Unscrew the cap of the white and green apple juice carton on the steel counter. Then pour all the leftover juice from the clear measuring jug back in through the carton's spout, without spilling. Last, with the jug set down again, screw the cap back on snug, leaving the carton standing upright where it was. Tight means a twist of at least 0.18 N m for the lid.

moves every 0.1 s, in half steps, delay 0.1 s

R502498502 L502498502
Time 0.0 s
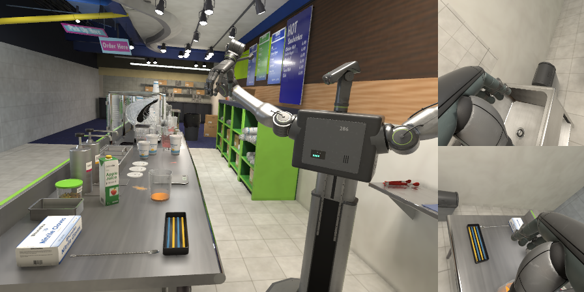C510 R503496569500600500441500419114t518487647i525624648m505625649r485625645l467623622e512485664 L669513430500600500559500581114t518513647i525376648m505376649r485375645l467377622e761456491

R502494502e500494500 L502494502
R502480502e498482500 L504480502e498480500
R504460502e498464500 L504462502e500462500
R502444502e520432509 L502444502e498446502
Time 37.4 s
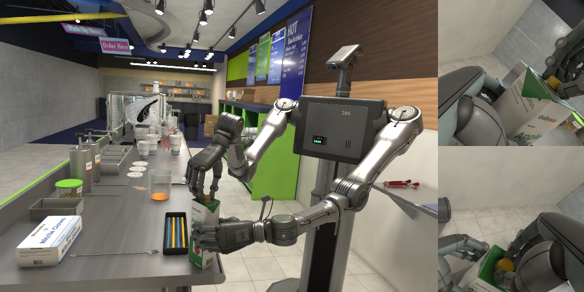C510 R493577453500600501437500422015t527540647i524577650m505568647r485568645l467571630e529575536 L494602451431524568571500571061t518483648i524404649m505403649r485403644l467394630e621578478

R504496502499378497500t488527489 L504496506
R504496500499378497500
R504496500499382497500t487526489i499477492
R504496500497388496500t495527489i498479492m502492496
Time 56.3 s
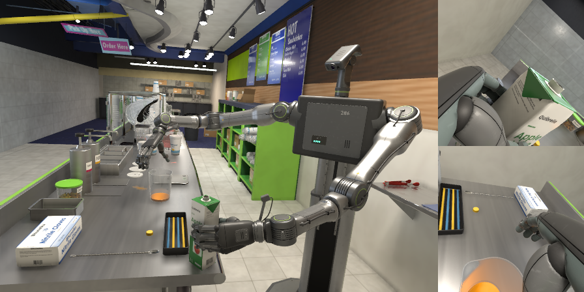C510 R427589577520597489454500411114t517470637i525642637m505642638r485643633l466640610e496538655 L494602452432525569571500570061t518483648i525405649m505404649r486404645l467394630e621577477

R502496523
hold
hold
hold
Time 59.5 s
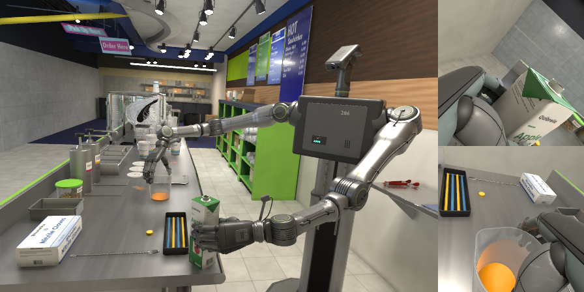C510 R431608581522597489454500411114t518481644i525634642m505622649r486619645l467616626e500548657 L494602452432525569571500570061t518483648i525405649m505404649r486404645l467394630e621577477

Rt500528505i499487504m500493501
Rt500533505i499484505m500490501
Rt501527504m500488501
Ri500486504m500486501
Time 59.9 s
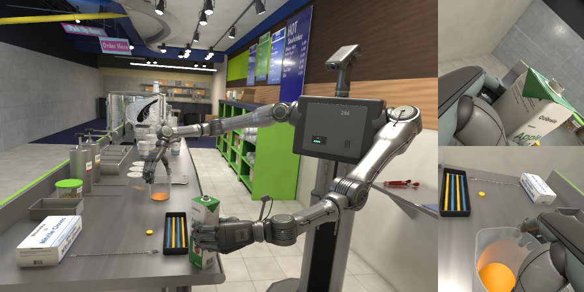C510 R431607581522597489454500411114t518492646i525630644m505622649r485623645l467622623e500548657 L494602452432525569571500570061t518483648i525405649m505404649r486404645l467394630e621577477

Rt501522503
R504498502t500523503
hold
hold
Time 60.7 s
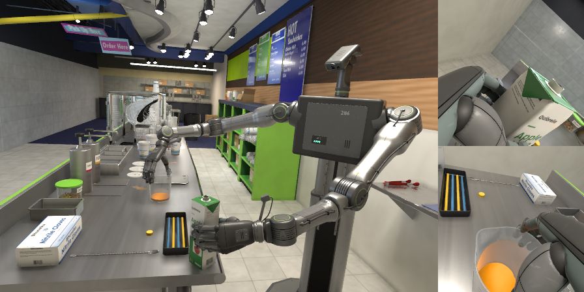C510 R431607581522597489454500411114t518492646i525629644m505622649r485623645l467622623e500548657 L493602452432525569571500570061t518483648i524405649m505404649r485404645l467394630e621577477

R504458502
R504464502
hold
Rt500521502i499483505m500484500
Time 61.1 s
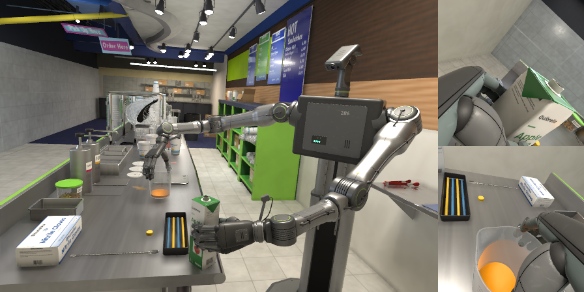C510 R431602581522597489454500411114t518493647i525631643m505623649r485623645l467622623e499544658 L494602452432525569571500570061t518483648i524405649m505404649r485404645l467394630e621577477

hold
hold
R506492492501498503500
R509488482500494504500
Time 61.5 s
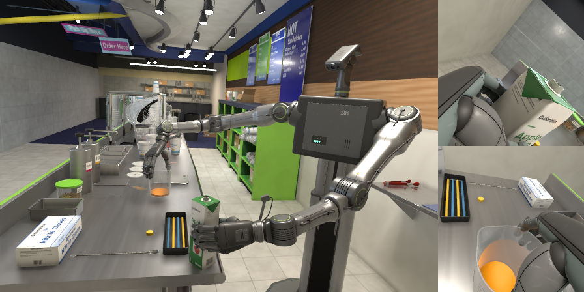C510 R431601581522597489454500411114t519494647i525633642m504625649r485623645l467622623e499543658 L494602452432525569571500570061t518483648i524405649m505404649r485404645l467394630e621577477

R516484463504488506500
R519480447505482509500
R525476426505476512500
R529472409506472514500t498519501i500481506m501482501
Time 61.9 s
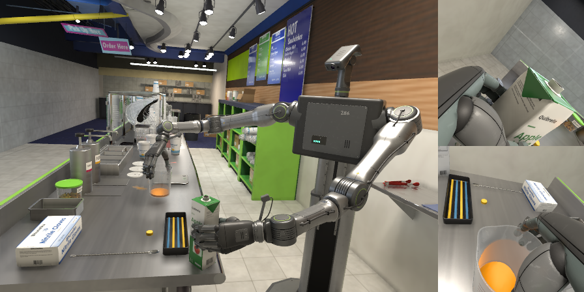C510 R432600576520598492459501409114t519494647i525633642m504625649r485623645l467622623e498544656 L494602452432525569571500570061t518483648i524405649m505404649r485404645l467394630e621577477

R533468396507468517500
R536466391509466518500
R538464387507464517500
R538466387506464519500
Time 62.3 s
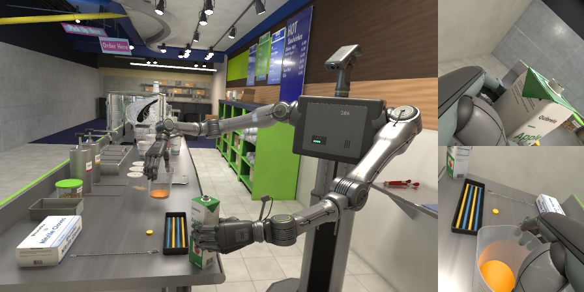C510 R436596561512599499475502403114t519495648i525634642m505625649r486623645l467622623e495550645 L494602452432525569571500570061t518483648i524405649m505404649r485404645l467394630e621577477

R538466387506464519500
R537466389504464520500
R537466389504464520500
R537466389501464521500i500479506
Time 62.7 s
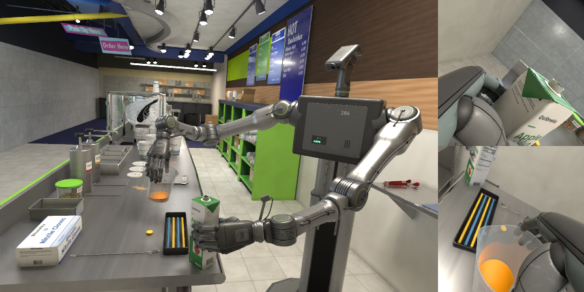C510 R441591543502600504495504400114t519496648i525634642m505625649r486623645l467622623e491556628 L494602452432524569571500570061t518483648i524405649m505404649r485404645l467394630e621577478

R537466389501464521500
R537466389501464521500
R539466390499464520500
R539466390499464520500t497517501i499479507m499481501
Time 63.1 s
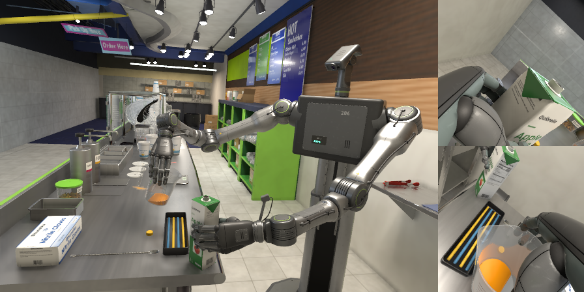C510 R446586524489599505515506401114t519496648i526633642m506625649r486623645l467622623e491561610 L494602452432524569571500570061t518483648i524405649m505404649r485404645l467394630e621577478

R538466392497464521500
R536466391497464521500
R535468392495464520500 Lt501466493r501506499
R536468391495462520500t498516501i500477507
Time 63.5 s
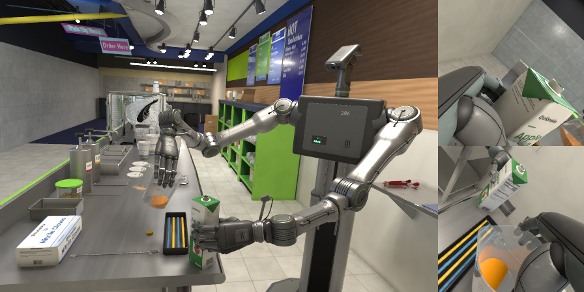C510 R451582506478598500534508406114t518496648i525634642m505625649r486623645l467622623e492563591 L494602452432524569571500570061t518483648i524405649m505404649r485404645l467394630e621577478

R537468393494462522500
R537468393492462521500
R537468393490464520500
R535468392491464518500
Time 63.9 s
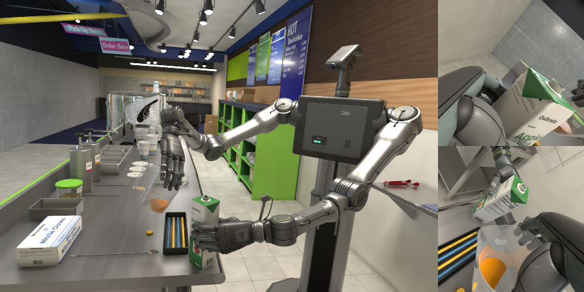C510 R456577488468594492552510415114t518496648i526634642m505625649r486623645l467622623e495562574 L493602452432524569571500570061t518484648i524405649m505404649r485404644l467394630e621577478

R534468394488464519500i499476507
R534468394488464519500
R535468397488464516500
R539468399488464516500
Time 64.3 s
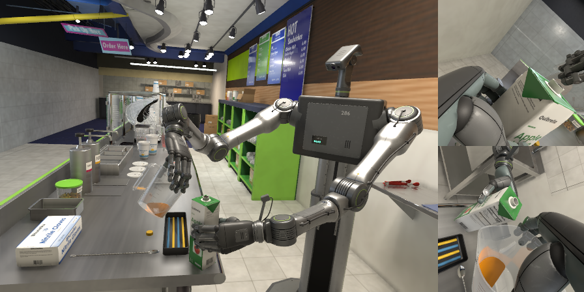C510 R460573470462590480567512427114t518496648i525634642m505625649r486623645l467622623e500559559 L493602452432524569571500570061t518484648i524405649m505404649r485404644l467394630e621577478

R548466403488464516500
R557466408488464516500
R564466416486466515500
R570468425487470514500i500475507
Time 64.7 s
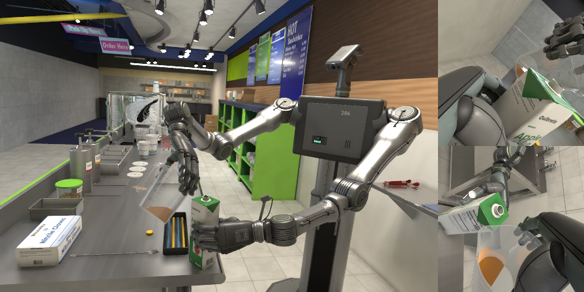C510 R467568452460585466580514442114t518496648i525634642m505625649r486623645l467622623e504553546 L493602452432524569571500570061t518484648i524405649m505404649r485404644l467394630e621577478

R568472440485474513500
R561476452488478512500
R546480465489484508500
R534484477492488507500
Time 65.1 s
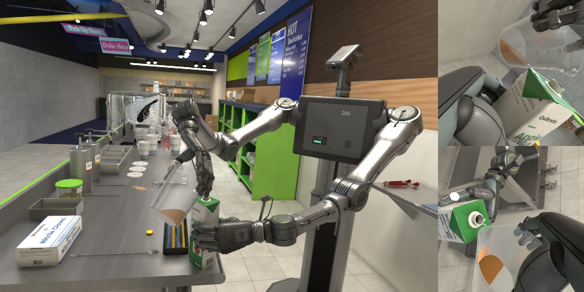C510 R477564441460579454587516454114t518496648i526634642m505625649r486623645l467622623e510553539 L493602452432524569571500570061t518484648i524405649m505404649r485404644l467394630e621577478

R522488486
hold
R507496499498498499500
R504496502
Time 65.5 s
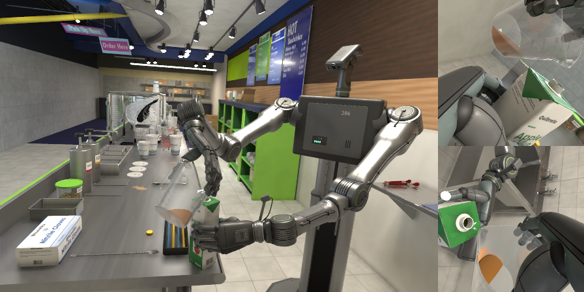C510 R481562437461577449589518458114t518496648i526634642m506625649r486623645l467622623e511553537 L493602452432524569571500570061t518484648i524405649m505404649r485404644l467394630e621577478

hold
Rt499517501i500474507
hold
R505496503496500503500
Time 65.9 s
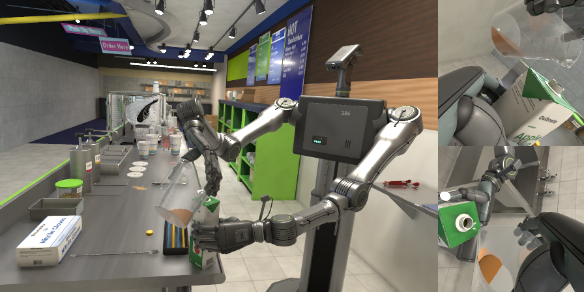C510 R481562437462577449589517458114t518496648i526633642m506625649r486623645l467622623e511553537 L493602452432524569571500570061t518484648i524405649m505404649r485404644l467394630e621577478

hold
R506494505493500505500
R508494506490500506500
R509494509488500507500
